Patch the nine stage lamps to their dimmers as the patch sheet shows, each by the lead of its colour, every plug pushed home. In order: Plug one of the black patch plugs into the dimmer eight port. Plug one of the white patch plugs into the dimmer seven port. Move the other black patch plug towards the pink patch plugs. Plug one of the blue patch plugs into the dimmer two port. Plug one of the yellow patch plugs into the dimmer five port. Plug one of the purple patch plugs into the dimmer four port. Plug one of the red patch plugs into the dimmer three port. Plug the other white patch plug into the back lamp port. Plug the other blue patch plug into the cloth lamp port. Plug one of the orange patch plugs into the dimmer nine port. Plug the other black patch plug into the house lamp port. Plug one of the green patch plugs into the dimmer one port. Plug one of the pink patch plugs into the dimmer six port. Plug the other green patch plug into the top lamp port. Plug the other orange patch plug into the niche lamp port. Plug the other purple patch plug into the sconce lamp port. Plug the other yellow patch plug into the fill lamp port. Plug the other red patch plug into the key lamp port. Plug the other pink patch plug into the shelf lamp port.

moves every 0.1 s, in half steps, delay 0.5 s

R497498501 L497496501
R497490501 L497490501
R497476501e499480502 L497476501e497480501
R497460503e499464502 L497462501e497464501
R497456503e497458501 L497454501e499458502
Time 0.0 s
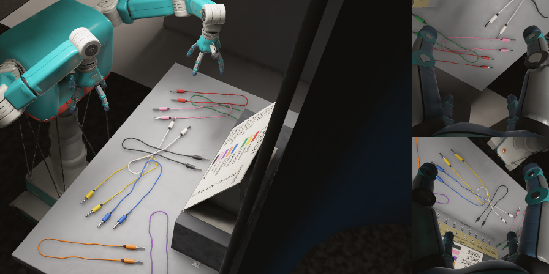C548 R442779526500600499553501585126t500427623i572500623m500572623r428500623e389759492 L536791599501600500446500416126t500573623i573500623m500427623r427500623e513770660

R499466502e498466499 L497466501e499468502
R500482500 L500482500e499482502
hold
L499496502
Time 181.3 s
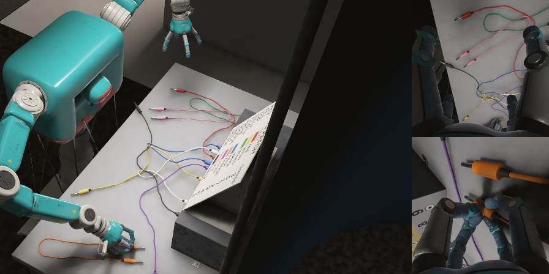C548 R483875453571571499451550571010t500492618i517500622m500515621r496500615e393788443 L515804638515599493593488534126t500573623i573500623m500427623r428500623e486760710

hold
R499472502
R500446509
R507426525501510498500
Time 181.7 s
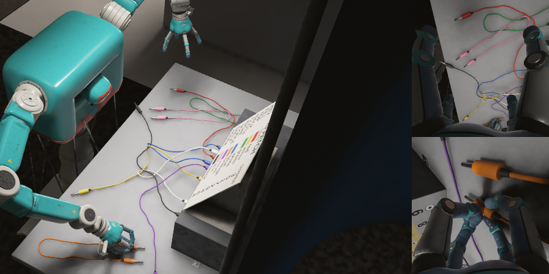C548 R483875453571571499451550571010t500492618i517500622m500515621r496500615e393788443 L515804638515599493593488534126t500573623i573500623m500427623r428500623e486760710

R512422542501520498500
R522434560501530498500
R533454571499536497500
R550482572499538497500
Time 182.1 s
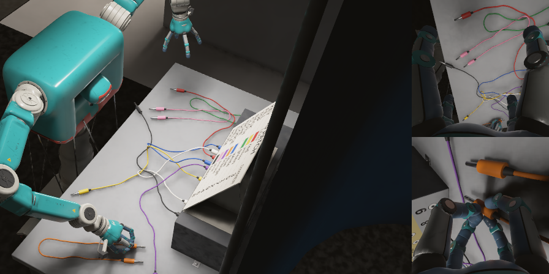C548 R484869453571571499451550572010t500492618i517500622m500515621r496500615e393784443 L515804638515599493593488534126t500573623i573500623m500427623r428500623e486760710

R563506562501538498500e621532518
R570528539500528500500m500480488
R569538517498516499500
R553538499498508499500
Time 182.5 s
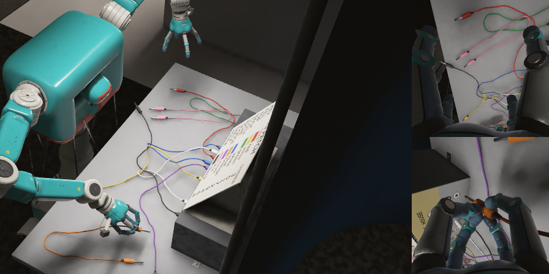C548 R489856465570569484468551580010t500492618i517500622m500515621r496500616e398780444 L514804638515599493593488534126t500573623i573500623m500427623r428500623e486760710

R538526493
R519512495
hold
R498496499
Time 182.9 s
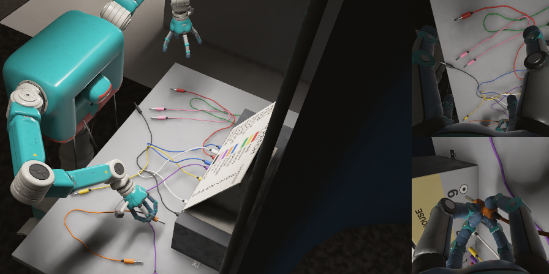C548 R505863473566569469486552585010t500492618i517500622m500515621r496500616e421788448 L515805638515599493593488534126t500573623i573500623m500427623r428500623e486760710

hold
hold
hold
hold
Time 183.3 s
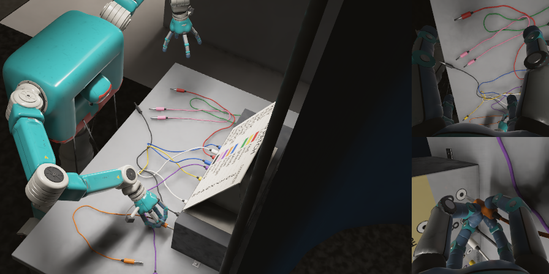C548 R508866472566569469486552584010t500492618i517500622m500515621r496500616e425791450 L515804638515599493593488534126t500573623i573500623m500427623r428500623e486760710

hold
hold
R502496501499502497500
R506496501498502495500
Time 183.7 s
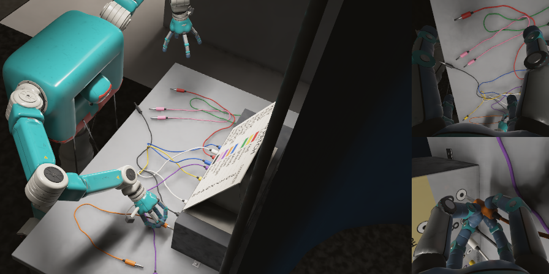C548 R508866472566568469486552584010t500492618i517500622m500515621r496500616e425791450 L515804638515599493593488534126t500573623i573500623m500427623r428500623e486760710

R507498499
R509498495501500498500
R509496495
R508496497
R507496499
R505496498
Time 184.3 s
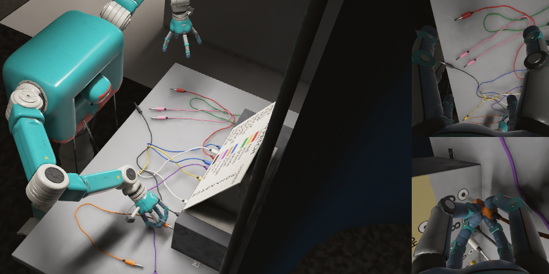C548 R510866471567567467488553584010t500492618i517500622m500515621r496500616e426792450 L515804638515599493593488534126t500573623i573500623m500427623r428500623e486760710

R503496499
hold
hold
hold
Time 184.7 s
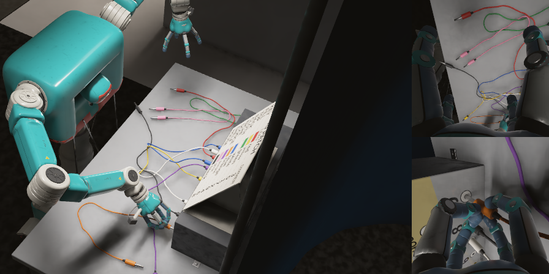C548 R512866470567567468488552584010t500492618i517500622m500515621r496500616e426792451 L515804638515599493593488534126t500573623i573500623m500427623r428500623e486760710

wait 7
R507496494t500507496i474500483m500476485r510500493
R515496491t500508494i471500480m500474482r513500491
R521496487t500508494m500474482
R524494484
R527494483r513500491
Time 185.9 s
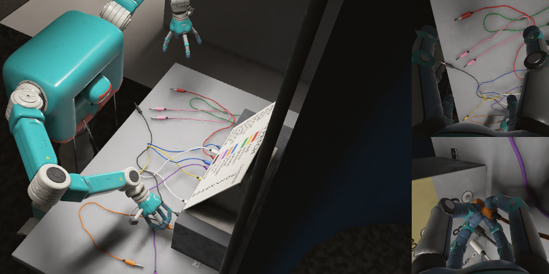C548 R512866470567567468488552584010t500492618i517500622m500515621r496500616e426792451 L515804638515599493593488534126t500573623i573500623m500427623r428500623e486760710

R529494482
R527496483
R521496487
Rr512500492
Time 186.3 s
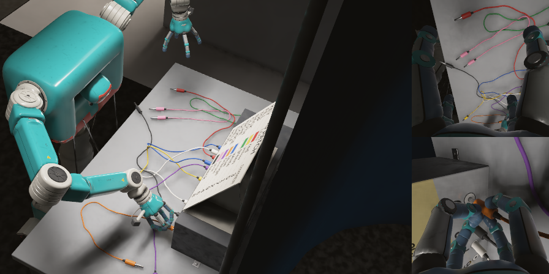C548 R515866469567567468488552584008t500493617i517500622m500515621r496500615e428793452 L514804638515599493593488534126t500573623i573500623m500427623r428500623e486760710

hold
hold
hold
hold
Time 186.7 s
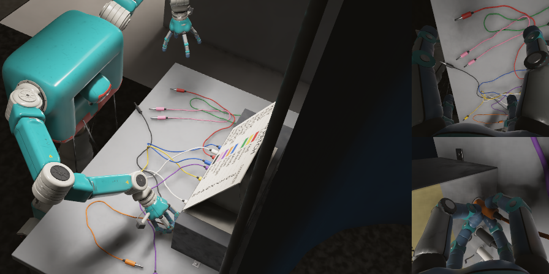C548 R518866467567567469488552585008t500493617i518500622m500514620r497500614e430793452 L514804638516599493593488534126t500573623i573500623m500427623r428500623e486760710

hold
hold
hold
hold
hold
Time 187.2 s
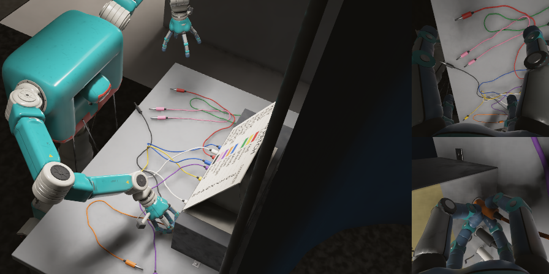C548 R518866467567568469487552585008t500493617i518500622m500514620r497500614e430793452 L514804638516598493593488534126t500573623i573500623m500427623r428500623e486760710

hold
hold
hold
hold
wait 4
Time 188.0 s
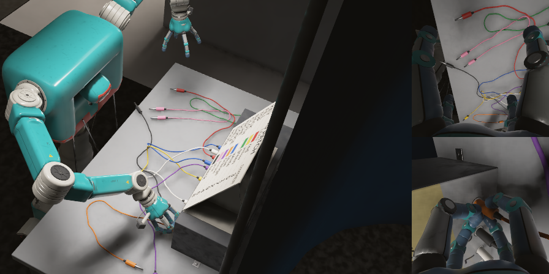C548 R518866467567568469487552585008t500493617i518500622m500514620r497500614e430793452 L514804638516598493593488534126t500573623i573500623m500427623r428500623e486760710

hold
hold
hold
hold
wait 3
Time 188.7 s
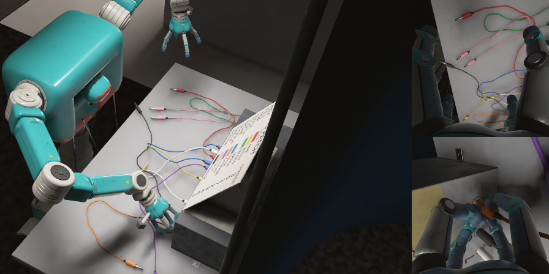C548 R518866467567568469487552585008t500493617i518500622m500514620r497500614e430793452 L514804638516598493593488534126t500573623i573500623m500427623r428500623e486760710

hold
hold
hold
hold
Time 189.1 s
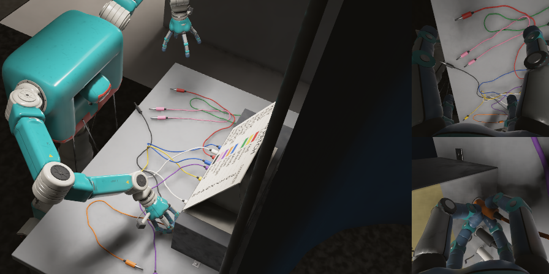C548 R518866467567568469487552585008t500493617i518500622m500514620r497500614e430793452 L514804638516598493593488534126t500573623i573500623m500427623r428500623e486760710

hold
hold
hold
hold
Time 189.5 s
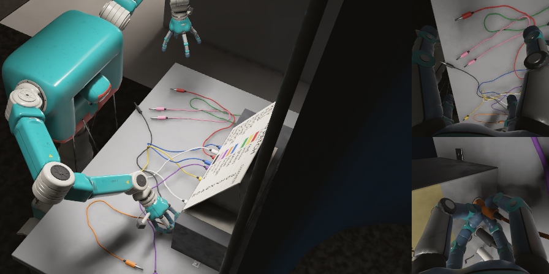C548 R518866467567568469487552585008t500493617i518500622m500514620r497500614e430793452 L514804638516598493593488534126t500573623i573500623m500427623r428500623e486760710

hold
hold
hold
hold
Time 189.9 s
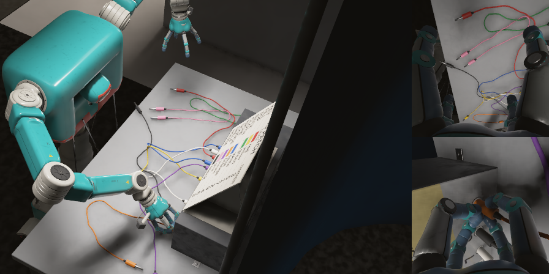C548 R518866467567568469487552585008t500493617i518500622m500514620r497500614e430793452 L514804638516598493593488534126t500573623i573500623m500427623r428500623e486760710

hold
hold
hold
hold
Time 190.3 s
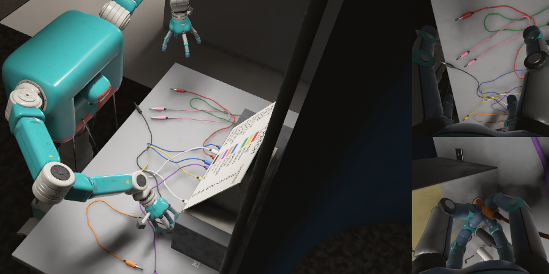C548 R518866467567568469487552585008t500493617i518500622m500514620r497500614e430793452 L514804638516598493593488534126t500573623i573500623m500427623r428500623e486760710

hold
hold
hold
hold
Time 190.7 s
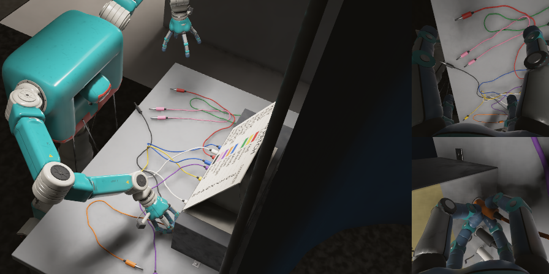C548 R518866467567568469487552585008t500493617i518500622m500514620r497500614e430793452 L514804638516598493593488534126t500573623i573500623m500427623r428500623e486760710

hold
hold
hold
hold
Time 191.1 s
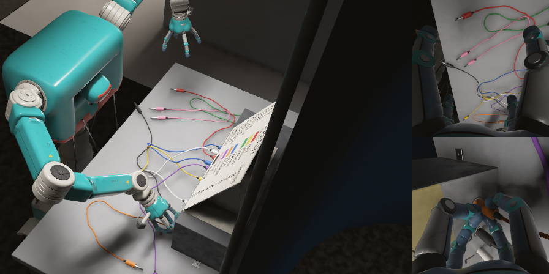C548 R518866467567568469487552585008t500493617i518500622m500514620r497500614e430793452 L514804638516598493593488534126t500573623i573500623m500427623r428500623e486760710

hold
hold
hold
hold
